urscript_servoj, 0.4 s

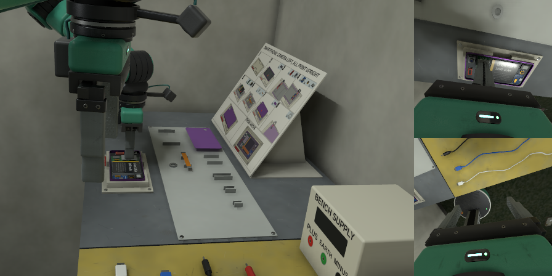R joints 54 56 -64 128 -108 98 -114, 435 -245 263, 0 0 -100, 0 -100 0, 110. L joints 24 52 -59 108 48 -78 57, 430 287 30, 0 0 -100, 13 -99 0, 3. Torso joints 802. Base. Camera 495 -703 451, 11 93 -35, 99 -8 10
servoj([0.9444, 0.9820, -1.1163, 2.2327, -1.8861, 1.7056, -1.9909]) # right
rq_move(0) # right
servoj([0.4268, 0.9066, -1.0294, 1.8924, 0.8351, -1.3635, 1.0007]) # left
rq_move(248) # left
set_torso([0.802])
set_base([0.000, 0.000, 0.0000])

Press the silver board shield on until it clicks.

servoj([0.9461, 0.9831, -1.1147, 2.2353, -1.8833, 1.7074, -1.9895]) # right
servoj([0.4362, 0.9134, -1.0213, 1.9062, 0.8480, -1.3789, 1.0010]) # left
rq_move(240) # left
set_torso([0.801])
set_base([0.000, 0.000, -0.0002])
